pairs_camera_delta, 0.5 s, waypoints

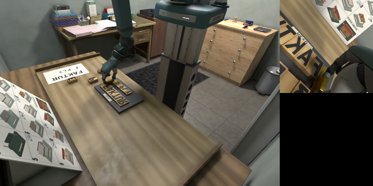R -169 -66 854, -12 73 67, -78 35 -52, 15, tips 15 26 124, 16 68 125, 7 45 63. Camera 534, 4 -79 -62

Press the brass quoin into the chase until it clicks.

position x=-1 y=+12 z=+9 grip=-15 thumb thumb_x=+4 thumb_y=+32 thumb_z=-12 index index_x=+5 index_y=-31 index_z=-13 middle middle_x=+0 middle_y=+0 middle_z=+0
